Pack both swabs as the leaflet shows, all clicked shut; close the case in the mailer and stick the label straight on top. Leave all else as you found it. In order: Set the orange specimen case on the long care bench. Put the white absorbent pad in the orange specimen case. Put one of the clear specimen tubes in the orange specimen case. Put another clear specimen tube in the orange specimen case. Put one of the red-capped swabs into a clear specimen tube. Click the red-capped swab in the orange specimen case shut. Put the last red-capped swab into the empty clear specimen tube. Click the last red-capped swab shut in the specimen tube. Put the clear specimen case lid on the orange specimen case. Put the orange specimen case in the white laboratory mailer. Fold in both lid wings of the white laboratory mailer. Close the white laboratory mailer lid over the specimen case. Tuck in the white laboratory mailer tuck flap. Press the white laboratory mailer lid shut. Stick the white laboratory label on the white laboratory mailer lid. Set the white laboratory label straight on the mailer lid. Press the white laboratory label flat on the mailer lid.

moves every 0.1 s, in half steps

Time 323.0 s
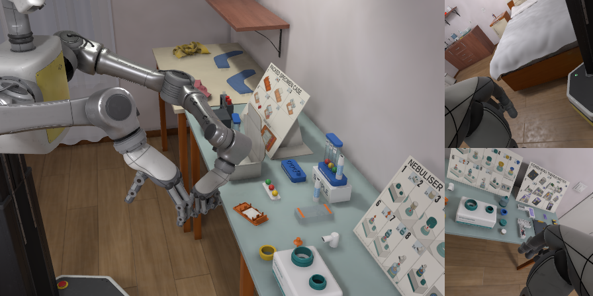C528 R467640453483598505595517472104t509490633i525612635m506613635r489613631e367581425 L487711541500600500577500564032t514482623i516416626m507453580r489456571e461642625

Lt496518512i499479511
Lt495524509i500476507
Lt496520503i501486502
Li501493499
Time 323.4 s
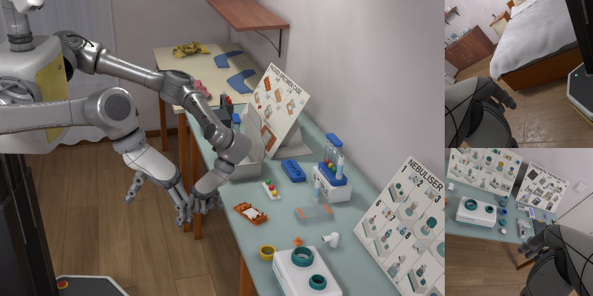C528 R467640452483598505595517472104t509490633i525612635m506613635r489613631e367581425 L487711541500600500577500564070t509507634i516390635m507453580r489456571e461642625

hold
Lt500502499
hold
Lt500501500
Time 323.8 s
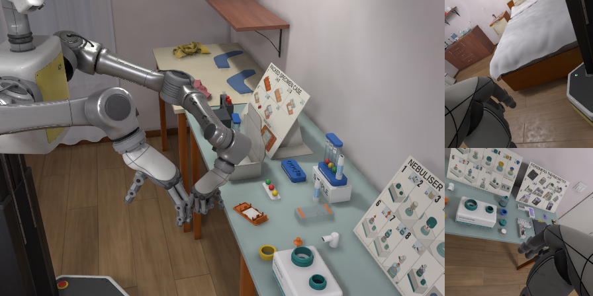C528 R467640452483598505595517472104t509490633i525612635m506613635r489613631e367581425 L487711541500600500577500564074t509511633i516388634m507453580r489456571e461642625

hold
hold
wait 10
L497492517500496497500t500497501i500503501
L500486537504490495500t501494501i500509501
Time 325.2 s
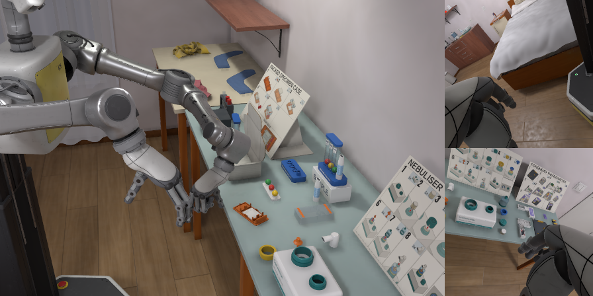C528 R467640452483598505595517472104t509490633i525612635m506613635r489613631e367581425 L487710543501600501575499566072t509509633i516390635m507453580r489456571e461641626

L501478566506480491500t501491501i500512501
L502472588506472488500t502490500i500512500
L504468601508468487500t501491500i500510500e498468620
L504466605508468487500t501491500i500510500e491460617
